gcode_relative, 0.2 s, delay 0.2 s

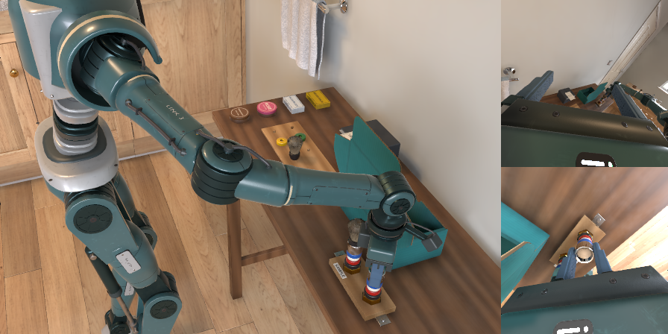R 436 -587 87, 0 2 -100, -63 -78 -2, 31. L 388 209 520, 65 -76 -7, -73 -64 23, 110. Base. Camera -72 -1198 962, 29 72 -63, 93 -38 -1

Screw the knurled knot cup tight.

T1 G91 G1 X0.1 Y-0.3 Z0.9 A0.1 B-0.5 C21.8 S45.9
